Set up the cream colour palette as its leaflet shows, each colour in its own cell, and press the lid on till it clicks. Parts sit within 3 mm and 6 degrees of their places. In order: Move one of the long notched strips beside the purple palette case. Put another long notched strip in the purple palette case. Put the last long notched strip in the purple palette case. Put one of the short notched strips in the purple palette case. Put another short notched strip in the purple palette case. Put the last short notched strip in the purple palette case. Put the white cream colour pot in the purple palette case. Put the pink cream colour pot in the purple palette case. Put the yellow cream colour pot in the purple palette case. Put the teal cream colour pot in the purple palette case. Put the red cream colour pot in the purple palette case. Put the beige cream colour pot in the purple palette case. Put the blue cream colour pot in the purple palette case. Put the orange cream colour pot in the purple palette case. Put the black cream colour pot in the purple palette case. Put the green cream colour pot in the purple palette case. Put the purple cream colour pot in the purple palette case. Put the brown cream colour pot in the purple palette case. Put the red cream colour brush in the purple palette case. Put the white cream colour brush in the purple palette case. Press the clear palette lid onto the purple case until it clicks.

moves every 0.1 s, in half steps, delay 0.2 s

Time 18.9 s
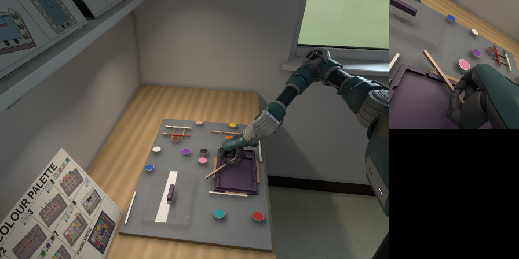C535 R539690459503600492406505533000t518540606i520549606m506545563r490543556l478542551e617606506

R502506496
R504504497501498498500
R504504500t503517489i503487490m500500499r500501499
R502502501t502512492i502491493m500501497r500501498l500501498
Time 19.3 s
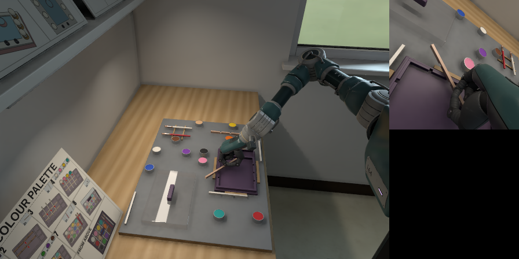C535 R539692459509599496405510529000t517541606i520549606m506545563r490543556l478542551e614606506

R498502499t502508495i502495496r500501498
R497502496t501503497i501499498r500501498
R498502495t500498499i500502501
R502502496i501502501m500499503r500499502l501499502
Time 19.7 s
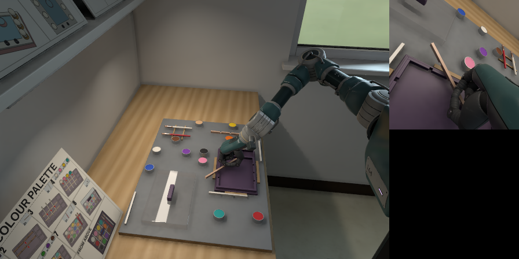C535 R539692459509599496405510529000t517540606i520550606m506546560r490544554l477543549e614606505

R504504497i500502501m500498505r500498504l501498504
R505506498i500502501m500498506r500498505l501498504
R504508497t501509495i501495497m500499505r500499504l501498504
Rt503516490i503489492m500500502r500500502l501499502
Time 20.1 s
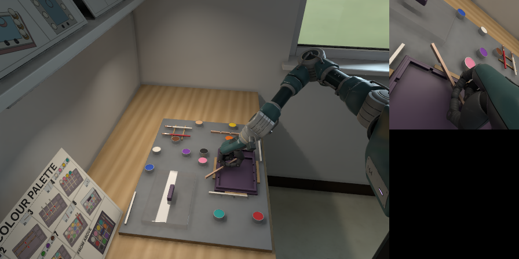C535 R539692459509600496405510529000t517538605i520551605m506544564r490542558l478541552e614606505

Rt503517488i502488491m500501498r500501498l500501499
R501504498t502511493i500492494m500500497l500501498
Rt502506496i501495497m500500497
Rt502502499i501499500m500500497r499501498l500501498
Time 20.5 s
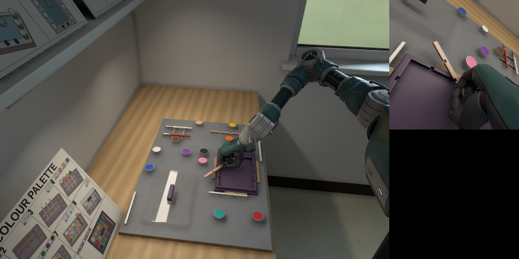C535 R539694459509599496405510529000t516540604i520550605m506545565r490543558l478541553e613606505

Rt501498501i500503502r499501498
Rt500497501m500501500r500500499l500500499
Rm500500503r500499502l501499502
Rt501504498i501496498m500499505r500498503l501498503
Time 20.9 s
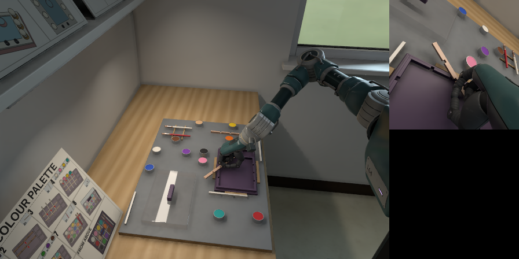C535 R539694459509599496405510529000t517539605i520552607m506545562r490543556l478542551e613606505

Rt502513492i502488492r500499503l501499503
Rt502512494i501490493
Rt501502498i500499498m500500504r500499504l500499503
Rt501493502i499510502m500500505r500499505l500499504
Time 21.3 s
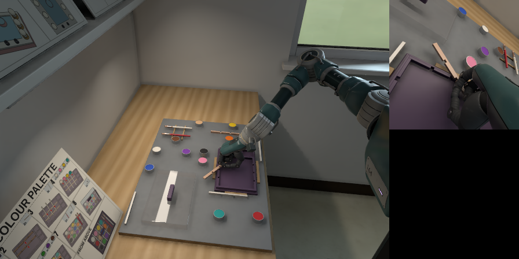C535 R539693459509599496405510529000t517541604i520550606m506544567r490542559l479540554e613606505

Rt501489503i499514502r500500504
Rt500490503m500500505r500500503l500500503
Rt500495501i499505501m500500503r500500502
Rt500499500
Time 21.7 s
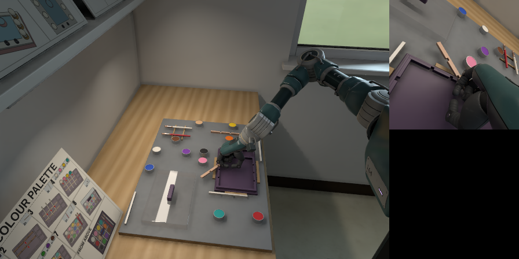C535 R539693459509599496405510529007t517532606i519563608m506544572r490541564l478539558e613606505

R501498498t500501500i499499500r500499501l501500501
Ri500499500
Ri500499500
R501496498t500501500i500499500
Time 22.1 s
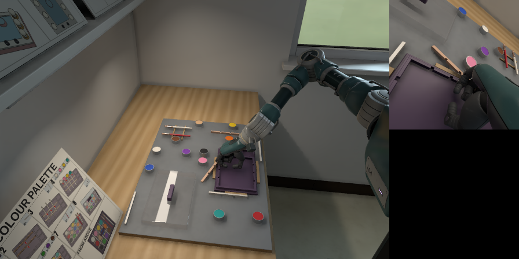C535 R539693459509599496405510529007t517531606i518563608m506544574r490540566l479539559e613606505

Ri500499500
R502490496t500501500i500498500
R504482497t500501500i500499500
R504472505500506500500
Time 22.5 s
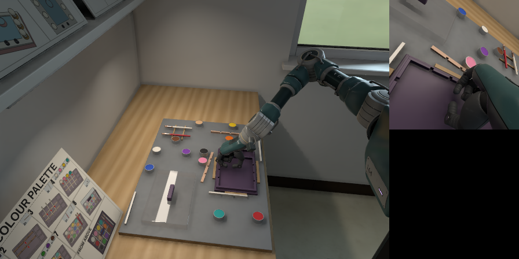C535 R539693459509599496405510529006t517532606i518562608m506544574r490540566l479539560e614606505

R506468514502516501500
R507468526501524503500t500499500i500501500
R511474535501532503500
R513482545502536501500
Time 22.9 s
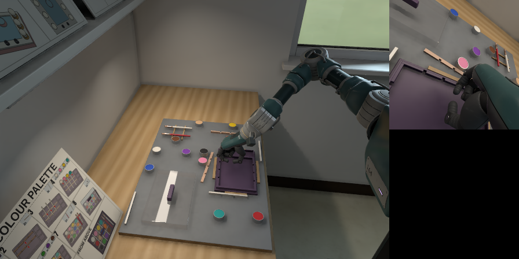C535 R540686462508600495408509538005t517532606i518562608m506544574r490540566l479539560e617605506

R512488549502538501500
R513490552502538501500
R515490553504538502500
R515492553504538502500
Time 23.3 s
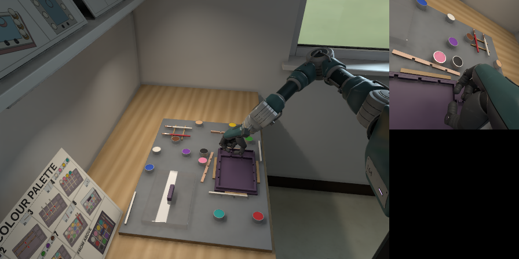C535 R543684473505600494421508561006t517532606i518562608m506544574r490540566l479539560e623606507

R513496552504538502500
R514498555502538501500
R514498555502538501500
R514498555504538500500
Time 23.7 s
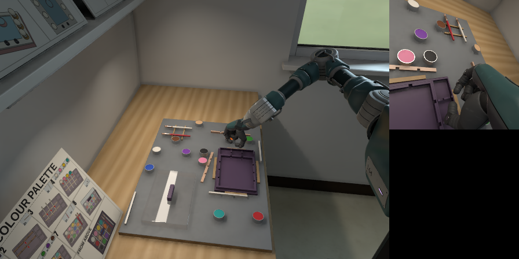C535 R545683484502600495441505580007t517532606i518562608m506544574r490540566l479539560e626606508

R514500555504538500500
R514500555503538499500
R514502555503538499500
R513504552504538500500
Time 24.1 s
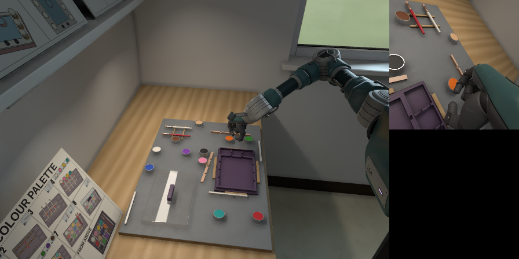C535 R548683496501600497465504594007t517532606i518562608m506544574r490540566l479539560e628607508

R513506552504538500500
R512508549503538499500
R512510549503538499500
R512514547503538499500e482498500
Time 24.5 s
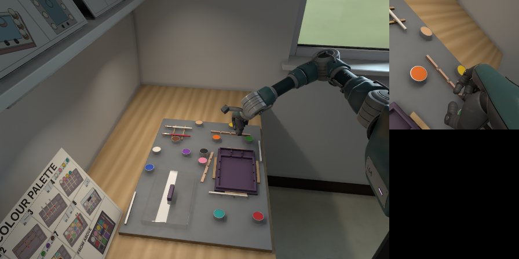C535 R551684508501600499492501600007t517532606i518562608m506544574r490540566l479539560e627607508

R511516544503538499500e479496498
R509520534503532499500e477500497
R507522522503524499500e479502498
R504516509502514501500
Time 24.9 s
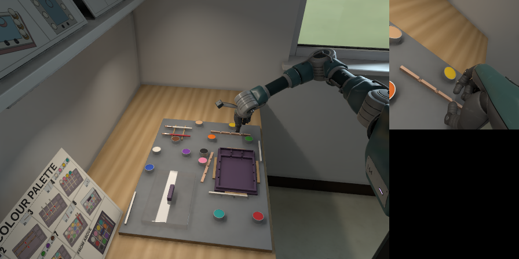C535 R553688517501600500518500598007t517532606i518562608m506544574r490540566l479539560e623607507

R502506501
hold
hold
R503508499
